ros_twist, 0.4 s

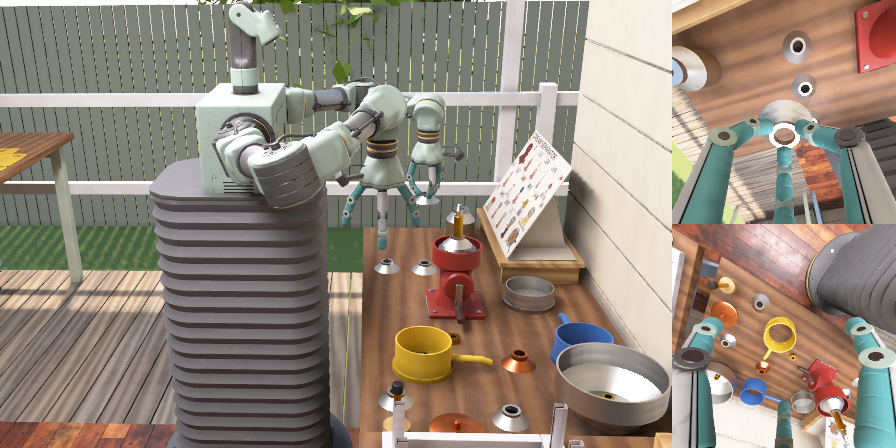R 338 -331 351, 0 0 -100, 0 100 0, 142, tips 0 -82 147, 71 41 147, -71 41 147. L 484 279 221, 0 0 -100, 20 -98 0, 29, tips 0 22 146, 20 -11 147, -19 -11 146. Base. Camera 301 -1629 861, -4 93 -36, 100 4 -1

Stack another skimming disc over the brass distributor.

right_twist: {linear: {x: 0.001, y: -0.001, z: 0.000}, angular: {x: 0.00, y: 0.00, z: 0.00}}
right_gripper: {position: 0.142}
right_thumb: {thumb_x: 0.000, thumb_y: 0.000, thumb_z: 0.000}
right_index: {index_x: 0.000, index_y: 0.000, index_z: 0.000}
right_middle: {middle_x: 0.000, middle_y: 0.000, middle_z: 0.000}
left_twist: {linear: {x: 0.037, y: -0.186, z: 0.154}, angular: {x: 0.00, y: 0.00, z: 0.00}}
left_gripper: {position: 0.014}
left_thumb: {thumb_x: 0.000, thumb_y: 0.000, thumb_z: 0.000}
left_index: {index_x: 0.000, index_y: 0.000, index_z: 0.000}
left_middle: {middle_x: 0.000, middle_y: 0.000, middle_z: 0.000}
cmd_vel: {linear: {x: 0.000, y: 0.000}, angular: {z: 0.000}}
